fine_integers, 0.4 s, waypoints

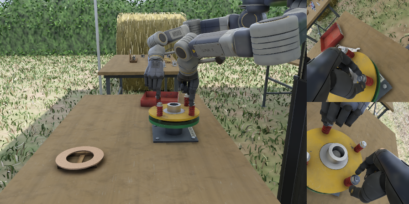R 503 -59 150, 0 -1 -100, 13 99 -1, 15, tips 15 26 124, 15 69 125, 6 43 70, -10 40 63, -21 39 57. L 385 59 152, 0 0 -100, 20 98 0, 5, tips 13 -31 124, 16 -59 126, 6 -43 70, -10 -41 62, -22 -39 56. Base. Camera 551 992 424, -2 -96 -28, -100 3 -1
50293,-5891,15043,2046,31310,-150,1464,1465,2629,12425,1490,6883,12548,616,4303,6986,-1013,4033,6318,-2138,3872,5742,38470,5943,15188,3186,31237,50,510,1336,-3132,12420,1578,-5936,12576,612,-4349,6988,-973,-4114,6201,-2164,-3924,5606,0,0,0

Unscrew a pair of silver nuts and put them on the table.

50377,-5870,15046,9637,29878,-109,1403,1485,2647,12427,1486,6717,12534,619,4293,7225,-1014,4033,6518,-2088,3925,5906,38519,6028,15080,-4200,31136,26,0,1736,-4132,12220,1653,-5245,12341,605,-4335,6955,-973,-4114,6101,-2064,-4024,5506,-21,-63,-4
